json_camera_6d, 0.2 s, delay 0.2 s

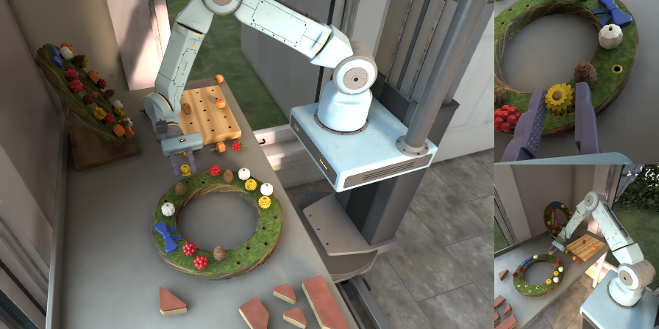R -172 15 922, 30 90 -31, -94 23 -25, 29. Base. Camera 724, 0 -72 -69
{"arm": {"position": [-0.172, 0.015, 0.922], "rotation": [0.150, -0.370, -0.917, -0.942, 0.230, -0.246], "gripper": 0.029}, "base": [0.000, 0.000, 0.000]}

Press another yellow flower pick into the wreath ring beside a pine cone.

{"arm": {"position": [-0.173, 0.022, 0.931], "rotation": [0.150, -0.369, -0.917, -0.942, 0.230, -0.246], "gripper": 0.000}, "base": [0.000, 0.000, 0.000]}
